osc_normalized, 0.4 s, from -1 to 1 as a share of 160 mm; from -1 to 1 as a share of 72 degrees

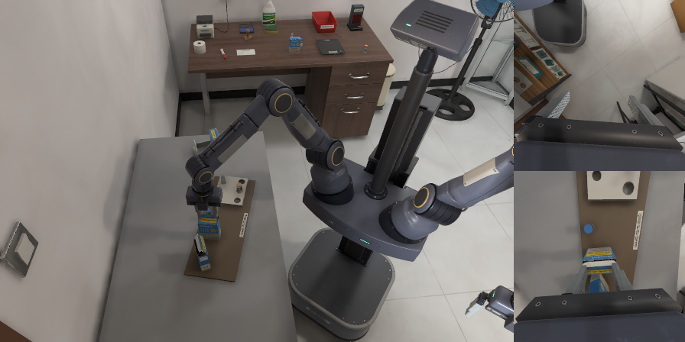R 472 -421 958, 0 0 -100, -54 84 0, 45. L 376 422 1088, 0 0 -100, 0 100 0, 110. Base. Camera 936 130 1930, -55 -40 -73, -59 81 0

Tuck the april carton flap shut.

[-0.023, -0.012, -0.098, 0.000, 0.000, 0.000, 0.18, 0.000, 0.000, 0.000, 0.000, 0.000, 0.000, -1.00, 0.000, 0.000, 0.000]
